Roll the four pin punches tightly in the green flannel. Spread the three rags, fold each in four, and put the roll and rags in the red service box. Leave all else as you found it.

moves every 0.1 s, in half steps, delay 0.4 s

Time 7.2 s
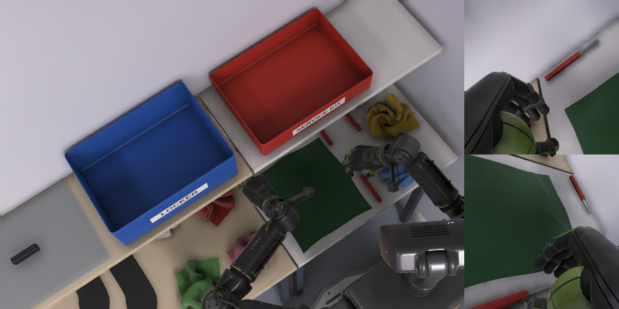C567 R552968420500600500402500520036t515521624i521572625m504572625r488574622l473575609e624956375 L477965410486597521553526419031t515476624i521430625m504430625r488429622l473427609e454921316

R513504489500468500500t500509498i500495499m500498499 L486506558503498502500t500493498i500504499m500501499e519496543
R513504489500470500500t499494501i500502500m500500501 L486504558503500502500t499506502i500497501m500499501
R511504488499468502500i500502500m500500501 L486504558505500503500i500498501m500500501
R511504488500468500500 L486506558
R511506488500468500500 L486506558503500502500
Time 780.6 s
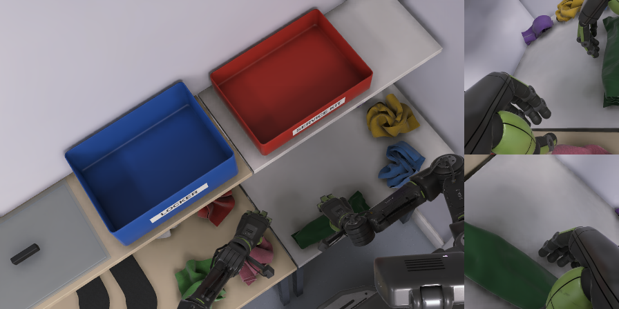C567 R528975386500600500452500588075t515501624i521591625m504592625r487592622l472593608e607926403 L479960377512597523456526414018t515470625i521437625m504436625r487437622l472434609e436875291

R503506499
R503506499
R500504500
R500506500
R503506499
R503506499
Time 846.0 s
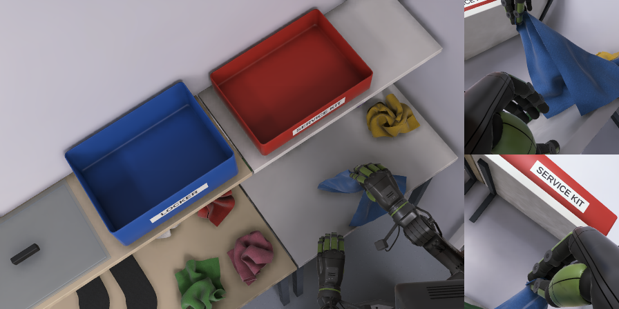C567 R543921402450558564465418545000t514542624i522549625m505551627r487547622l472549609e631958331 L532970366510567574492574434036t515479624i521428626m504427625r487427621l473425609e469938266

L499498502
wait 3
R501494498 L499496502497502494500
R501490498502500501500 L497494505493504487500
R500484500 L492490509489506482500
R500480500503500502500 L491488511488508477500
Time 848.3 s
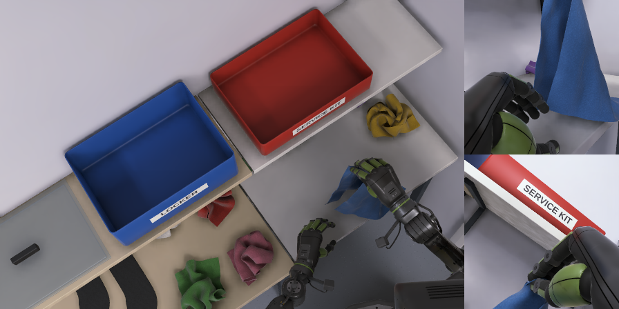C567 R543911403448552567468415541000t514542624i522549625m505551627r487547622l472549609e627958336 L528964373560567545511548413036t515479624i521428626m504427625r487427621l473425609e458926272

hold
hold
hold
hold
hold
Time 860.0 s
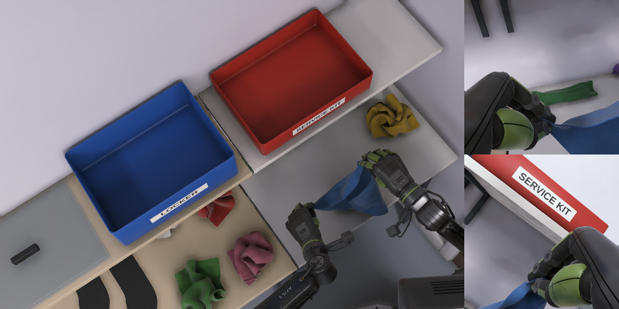C567 R548908406451564560460423549000t514542624i522549625m505551627r487547622l472549609e636944340 L514941386520579557563534430000t515453623i524446627m505452625r487453622l473451609e463915288

R507514504495500497500 L496456486503500531500
R508514502495498497500 L498454487505498532500e500482525
R508516502494498494500 L500454488506496531500e500480528
R508516502494500494500 L501458489505496528500
R504512500496500495500 L500464491503496523500
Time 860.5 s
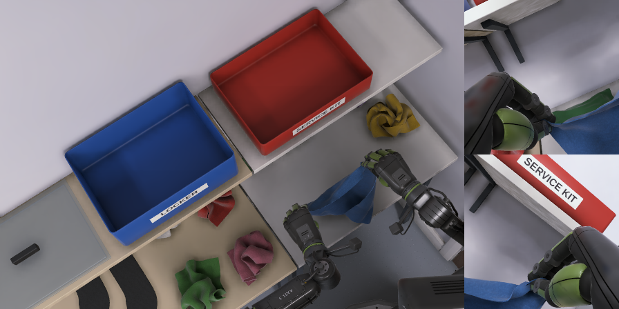C567 R551914407454569556455428553000t514542624i522549625m505551627r487547622l472549609e640943342 L509929381496581558546553429000t515453623i524446627m505452625r487453622l473451609e459909290

R503508499497498496500 L501474494502498517500
R501502498 L500486496501498510500
R501498498500500500500
hold
hold
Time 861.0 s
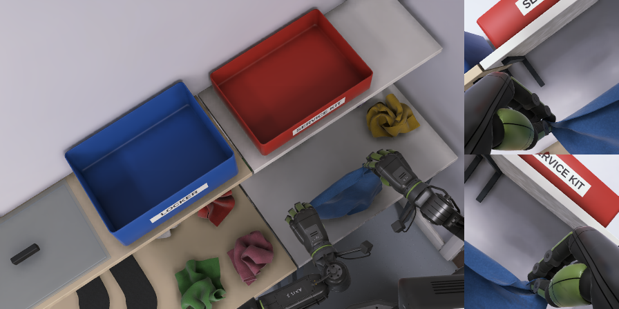C567 R553918408456574552452432556000t514542624i522549625m505551627r487547622l472549609e643941343 L508919379475576561534565432000t515453623i524446627m505452625r487453622l473451609e460905297

hold
hold
hold
hold
hold
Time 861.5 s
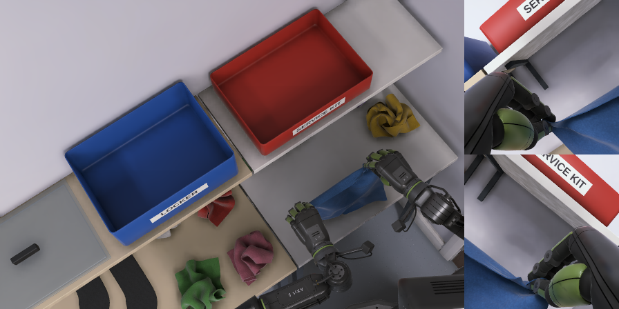C567 R553919408456574551452433556000t514542624i522549625m505551627r487547622l472549609e643941343 L508917379472574561532567433000t515453623i524446627m505452625r487453622l473451609e460905298

hold
hold
hold
hold
hold
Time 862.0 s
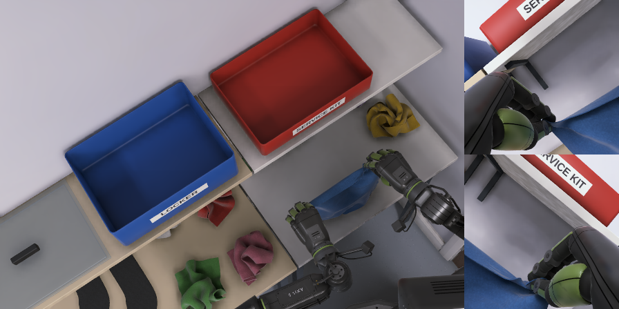C567 R553918408456574551452433556000t514542624i522549625m505551627r487547622l472549609e643941343 L508917379472574561532567433000t515453623i524446627m505452625r487453622l473451609e460905298

hold
hold
hold
hold
hold
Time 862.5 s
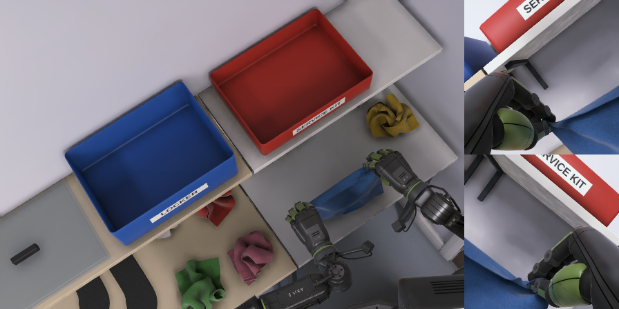C567 R553918408456574551452433556000t514542624i522549625m505551627r487547622l472549609e643941343 L508917379472574561532567433000t515453623i524446627m505452625r487453622l473451609e460905298

hold
hold
hold
L499498497
R501498498 L497498496
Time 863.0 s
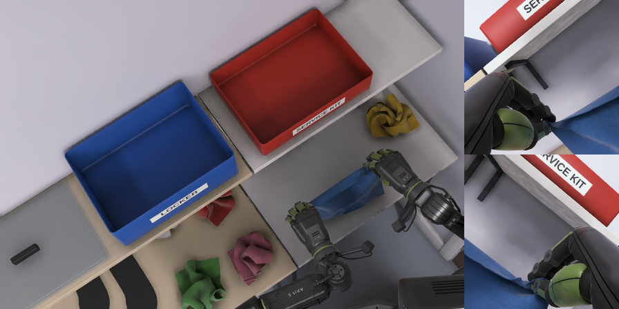C567 R553918408456574551452433556000t514542624i522549625m505551627r487547622l472549609e643941343 L508917379472574561532567433000t515453623i524446627m505452625r487453622l473451609e460905298

R503498499 L497498496
R504498500 L496498495
R506498501 L496498495
R506498501 L496498495
R506498501 L494498494
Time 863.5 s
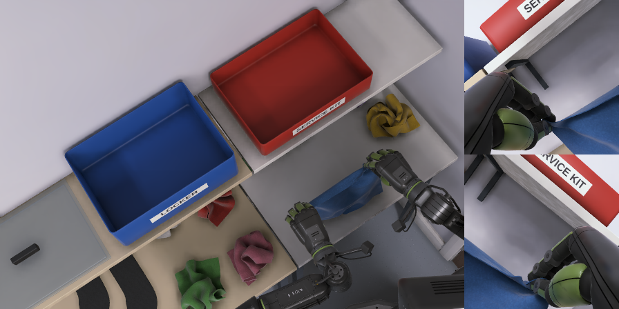C567 R553918408456574551452433556000t514542624i522549625m505551627r487547622l472549609e643941343 L507917379472574561532567433000t515453623i524446627m505452625r487453622l473451609e460904298

R506498501 L494498494
L496498495
R504498500 L496498495
hold
hold
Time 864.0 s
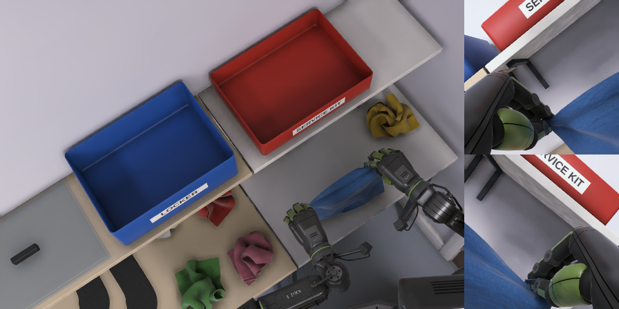C567 R554919409456574551452433556000t514543624i523549625m505551627r487547622l472549609e645940343 L506917378472574561532567433000t515453623i524446627m505452625r487453622l473451609e459904297

hold
hold
hold
hold
B499500500
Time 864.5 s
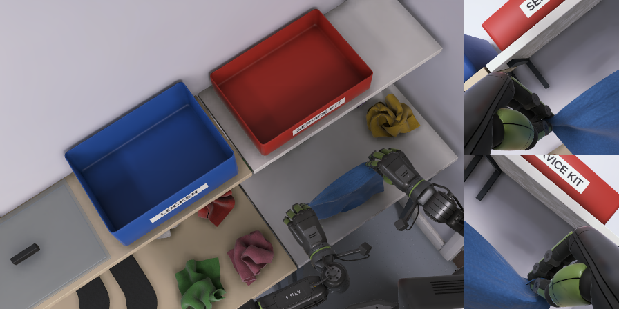C567 R554919409456574551452433556000t515543624i523549625m505551627r487547622l472549609e645940343 L506917378472574561532567433000t515453623i524446627m505452625r487453622l473451609e459904296

B492500500
B478500500
B463500500
B453500500
B452500500
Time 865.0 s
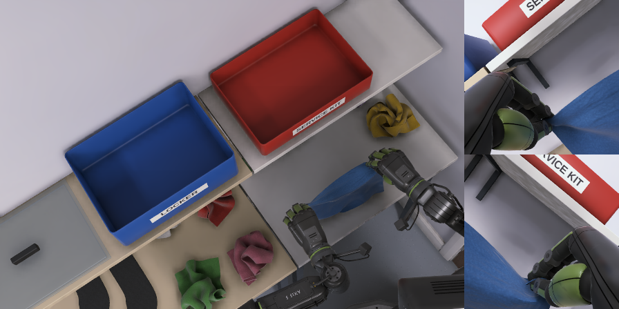C567 R554919409456574551452433556000t515543624i523549625m505551627r487547622l472549609e646940343 L506918378472574561532567433000t515453623i524446627m505452625r487453622l473451609e459904296

B460500500
B474500500
B490500500
hold
hold
